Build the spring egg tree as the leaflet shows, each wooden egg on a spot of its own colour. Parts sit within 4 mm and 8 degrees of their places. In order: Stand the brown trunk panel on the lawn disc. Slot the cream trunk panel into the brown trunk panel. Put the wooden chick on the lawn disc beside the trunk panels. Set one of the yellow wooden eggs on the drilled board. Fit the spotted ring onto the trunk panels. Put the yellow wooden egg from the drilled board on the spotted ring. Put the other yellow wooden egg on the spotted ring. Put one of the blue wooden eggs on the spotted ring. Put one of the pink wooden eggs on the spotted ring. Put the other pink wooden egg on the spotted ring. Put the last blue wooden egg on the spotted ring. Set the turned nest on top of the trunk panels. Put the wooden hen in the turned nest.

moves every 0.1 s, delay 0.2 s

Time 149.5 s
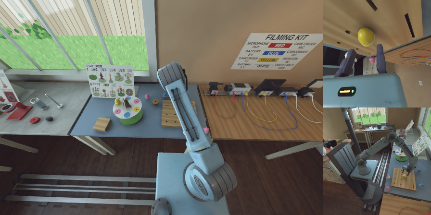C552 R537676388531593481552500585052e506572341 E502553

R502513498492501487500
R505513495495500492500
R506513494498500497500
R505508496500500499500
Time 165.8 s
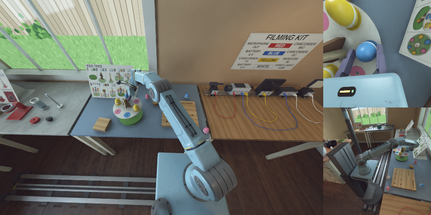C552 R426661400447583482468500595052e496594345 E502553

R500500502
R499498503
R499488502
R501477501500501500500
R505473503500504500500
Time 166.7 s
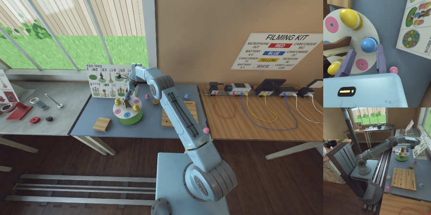C552 R430650403446583486477501597052e498587343 E502553

R531508521500523499500
R529510520501522499500
R530512519502523500500
R530514519502523500500
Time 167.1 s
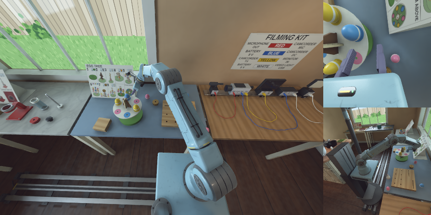C552 R443652412444583504510502599052e504578343 E502553

R529517518502523499500
R527519518502522499500
R525521516501522499500
R524525515500523500500
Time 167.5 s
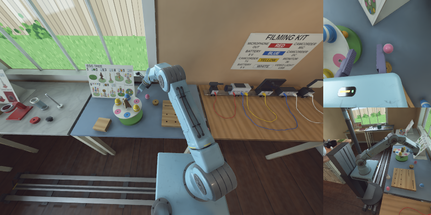C552 R456659420450583525544499590052e508575343 E502553

R521528513500522500500
R516528510500519500500
R511525506500515500500
R505515502500508501500
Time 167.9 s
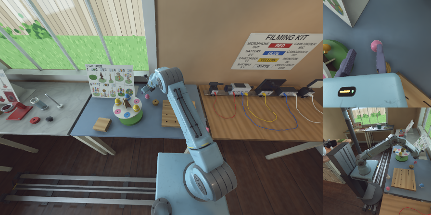C552 R466670427461583540571499570052e507578344 E502553

hold
R500500500500500500500
hold
hold
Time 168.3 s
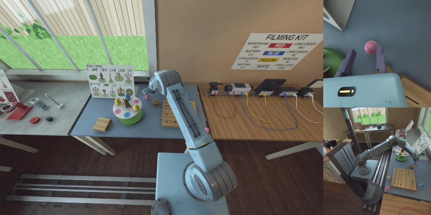C552 R468676428465583544578500562052e505582345 E502553

hold
hold
R500512501
R500523501
R499525501500501499500
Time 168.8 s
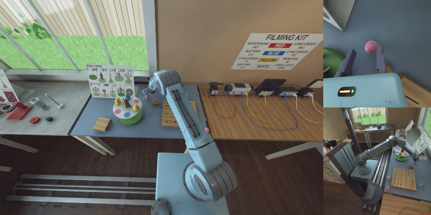C552 R468676428465583544578500562052e505582345 E502553

R499519500
R498516498
R499514499
R499508499
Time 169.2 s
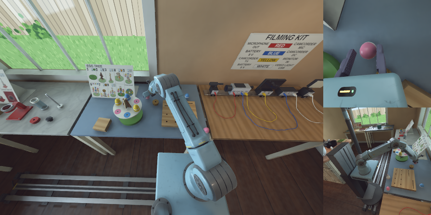C552 R468685428466583544579499562052e505589348 E502553

hold
hold
hold
R500500500500500500482
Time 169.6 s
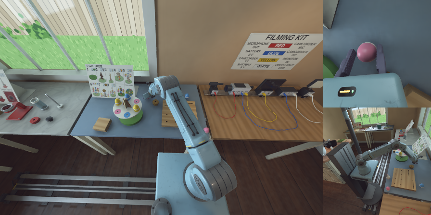C552 R467689428466583544579499562052e505592349 E502553

hold
hold
hold
hold
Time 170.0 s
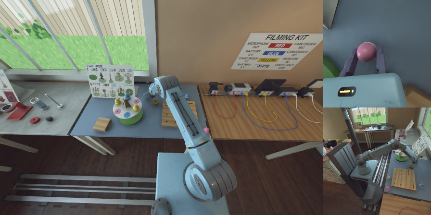C552 R467689428466583544579499562040e505592349 E502553

hold
hold
R500500500500500500490
hold
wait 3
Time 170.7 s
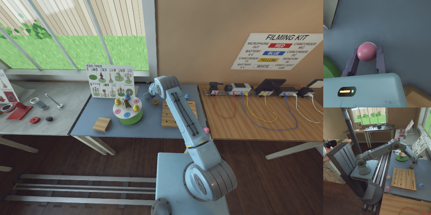C552 R467689428466583544579499562039e505592349 E502553

R499486498500499500500
R496471495
R490460489500498501500
R484457482500496500500
R481454478500495500500e492462477
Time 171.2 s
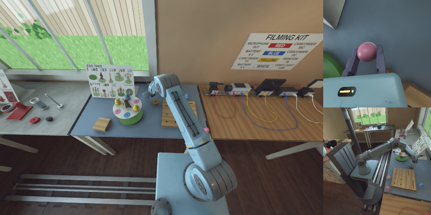C552 R467683427466583544578499562039e504587347 E502553

R479455475499495500500e492464475
R479457474499495500500
R478458473500495500500
R477459473500496500500
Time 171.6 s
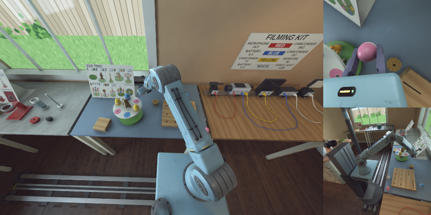C552 R459663417462583542574500568039e502570337 E502553

R475460471500496499500
R473462469499495500500
R473465469499495500500
R472467467500495500500
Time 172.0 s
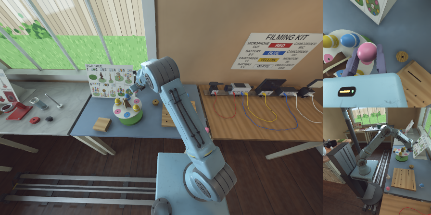C552 R448644405459583539569499573039e497557324 E502553

R470473464500496500500
R468481461500496500500
R466492460500495500500
R469511463500495500500
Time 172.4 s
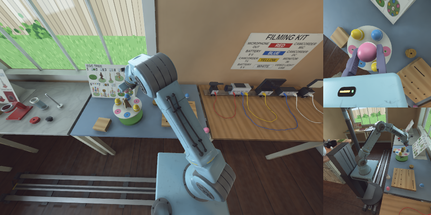C552 R436630390456583535563500577039e492548310 E502553

R473529468500495500500
R480542477500495500500
R486547484500495500500
R493544491
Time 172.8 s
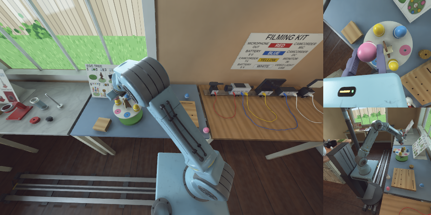C552 R422634374454583532557500582039e486548303 E502553

R497533495500498500500
R499518497
hold
hold
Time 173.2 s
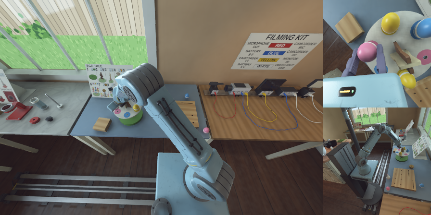C552 R418652369453583530553500585039e484555310 E502553

hold
hold
R500500500
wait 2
R500504499
R499507499
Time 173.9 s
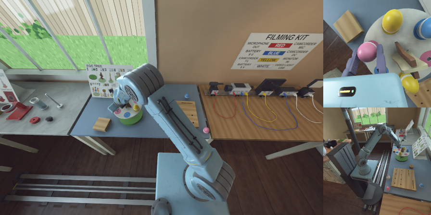C552 R418654369453583530553500585039e484556311 E502553

R499506500
R500504500
R500504499
R500505499
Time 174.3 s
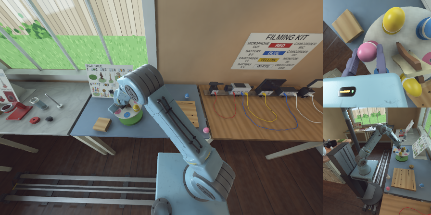C552 R418656369453583530553500585039e484557313 E502553

R500505500
R500505500
R500506500
R500506500
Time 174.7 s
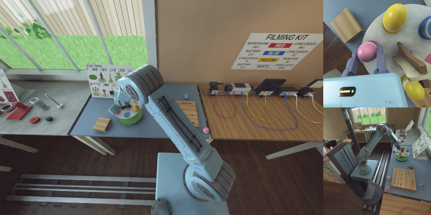C552 R418658368453583530553500585039e484558314 E502553

R500504500
hold
hold
R500501500500500500513
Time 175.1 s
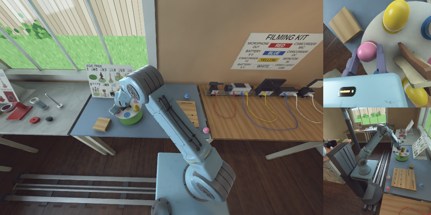C552 R418660369453583530553500585039e484559315 E502553

hold
hold
R500500500
hold
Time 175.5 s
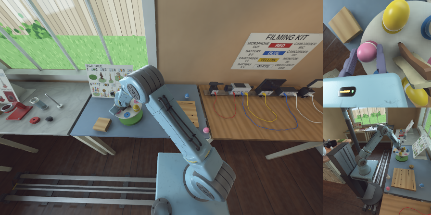C552 R418660368453583530553500585050e484559316 E502553

hold
hold
R501500501
R501498502
R501487502
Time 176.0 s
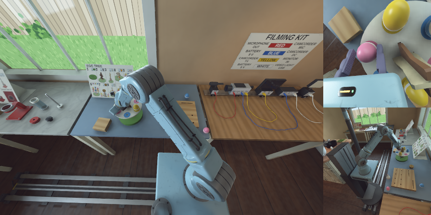C552 R418660369453583530553500585052e484560316 E502553

R501475501
R504466499
R508464499499501500500e507478481
R517459498499503500500e513473478
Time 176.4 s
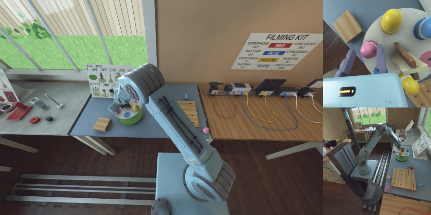C552 R418653369452583530553500585052e484556312 E502553

R525455496499504499500e517469474
R531455495499504499500
R535457495499504499500
R540462494499504499500
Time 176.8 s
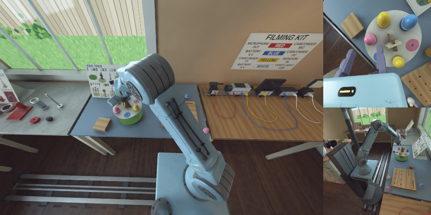C552 R427634368454583530556501583052e490545303 E502553

R543466493500504499500
R546470493500504500500
R549473492499504499500
R550478492499503499500
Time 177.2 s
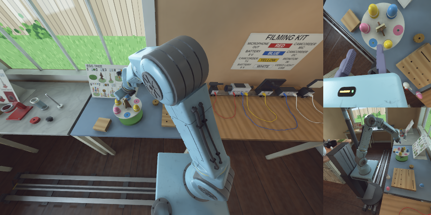C552 R445618365456584533561501579052e502532292 E502553

R551481491499503499500
R554484492499504499500
R553487492499504499500
R553491492499504499500
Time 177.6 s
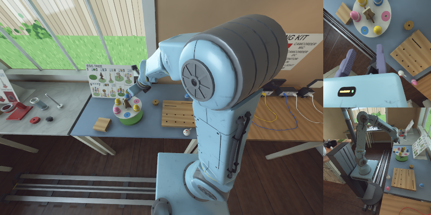C552 R467608361459584534565501576052e518523283 E502553

R554494491499504499500
R554497491499504499500
R556500491499504499500
R555504491499504499500
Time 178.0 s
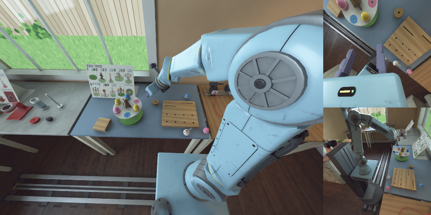C552 R491604357461585535569502572052e533519274 E502553

R554506491500504499500
R553509492500504499500
R552512492499504499500
R552517492499504499500
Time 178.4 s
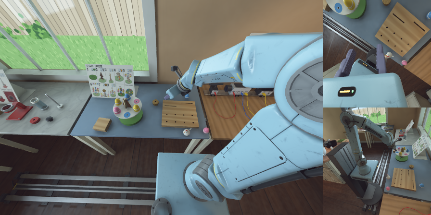C552 R515606353464586537574501568052e543517267 E502553

R551519492499503499500
R550522492499504500500
R548526492499504500500
R545529492500504499500
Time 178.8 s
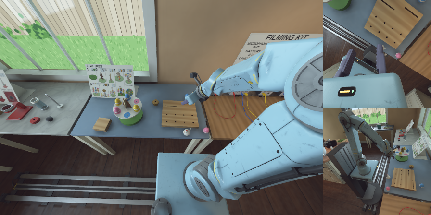C552 R539614349467586538577501564052e546517267 E502553

R544532493500504499500
R542535494499504499500e494512552
R539539494499503499500e499517558
R536542494500503499500e509523561
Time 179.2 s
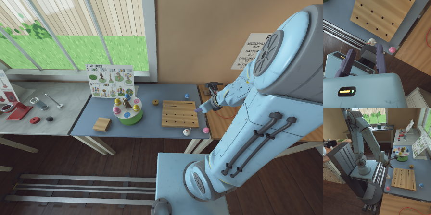C552 R559627345470587539581502558052e544519280 E502553

R534543494500504499500
R530546495500504499500
R526548496500504499500
R523549496499503499500
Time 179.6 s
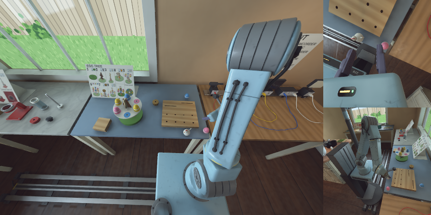C552 R575646343473587540584501554052e547529307 E502553

R520549496499503499500
R515545497500503499500
R510536498500503499500
R504520499
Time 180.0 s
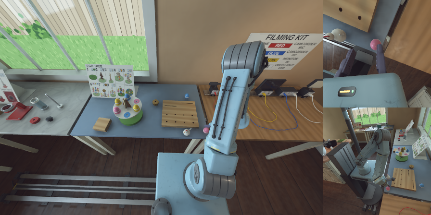C552 R584668341476588541587501549052e560547329 E502553

R501506500
R500500499
hold
hold
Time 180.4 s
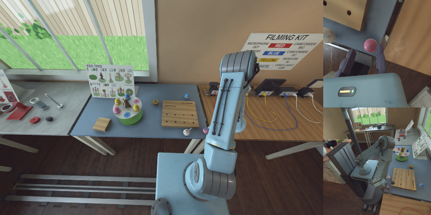C552 R586676341478588541588500547052e566558337 E502553

hold
hold
R499513501
R499525501
R499526501
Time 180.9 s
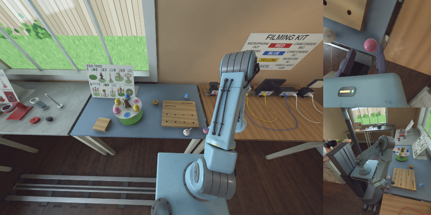C552 R586676341478588541588500547052e566557337 E502553

R499520500
R498518499
R498515499
R499508499
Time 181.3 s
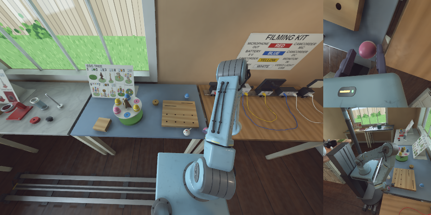C552 R585687341478588541588500547052e568568344 E502553

hold
hold
R500500500500500499482
hold
R500500500500500500500
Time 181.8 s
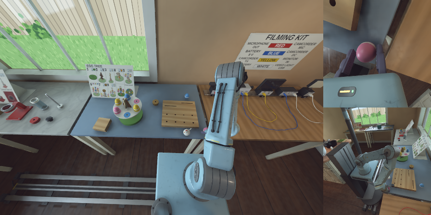C552 R585690341478588541588500547052e569573346 E502553

hold
hold
hold
R500500500500500500490
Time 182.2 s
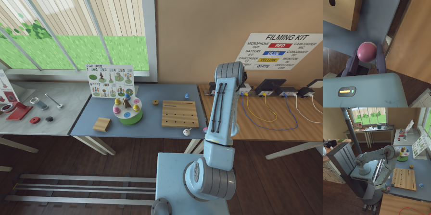C552 R585690341478588541588500547039e569572346 E502553

hold
hold
hold
R496487501500499500500
R490474504500498500500
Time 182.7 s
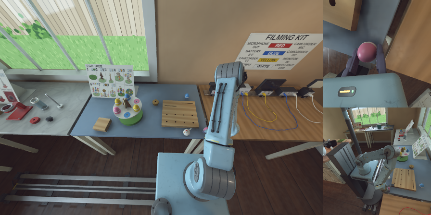C552 R585690341478588541588500547039e569572346 E502553

R477470509500496500500
R464472515500494500500
R456475517500493500500
R453478517500493500500
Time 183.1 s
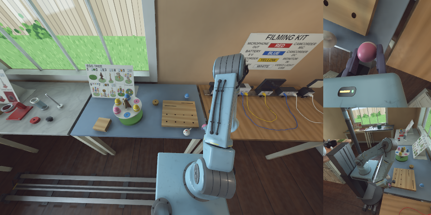C552 R578679344476588540586500551039e562563342 E502553

R452481519500493500500
R451482520500492500500
R451484519500492500500
R451486518500493501500
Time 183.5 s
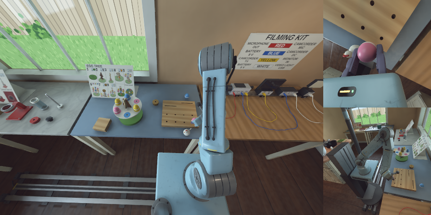C552 R557670352472589537580500560039e542551334 E502553

R450486519500493501500
R451487519500493500500
R451488519501493500500
R450489519500492500500
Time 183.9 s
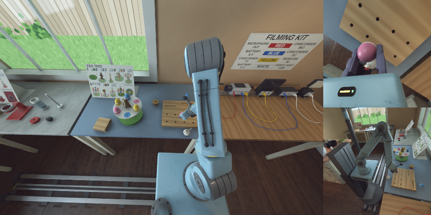C552 R535663360468588534572500569039e527544325 E502553

R450489520500492500500
R451490520500493500500
R451491519500493501500
R450492519500493501500
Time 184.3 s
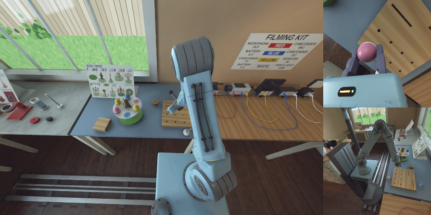C552 R513659369464588530564500577039e517541319 E502553

R449492519500493500500
R450492519500493500500e475510497
R450493519500493500500
R450494519500493500500
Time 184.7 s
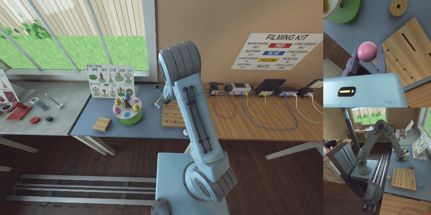C552 R490655378461588526555500583039e509543317 E502553

R451495520500493500500
R450496520500493500500
R450497519501492500500
R452499518501493501500
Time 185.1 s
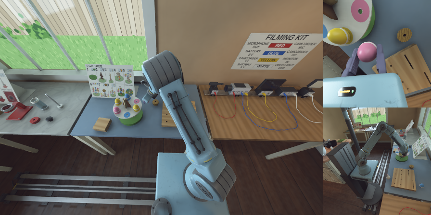C552 R468652386458589521546501589039e497550317 E502553

R464506514500495501500
R478512509500497500500
R490508504
R497503501
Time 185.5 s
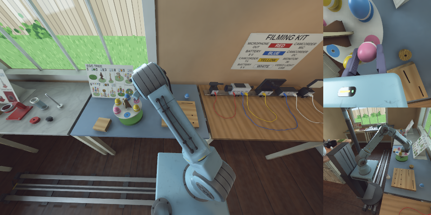C552 R450654393457588517537500593039e488560319 E502553

R501500500
hold
hold
hold
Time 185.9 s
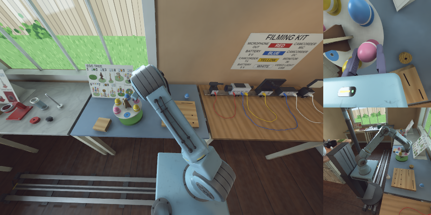C552 R448655394456588517537500593039e486563321 E502553

hold
R501502500
R502504499
R501504499
R500503500
R500504500
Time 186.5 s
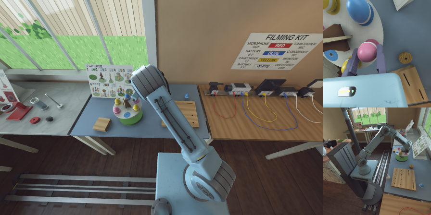C552 R449656394456588517537500593039e486563321 E502553

R500505500
R500505500
R500505500
R500506500
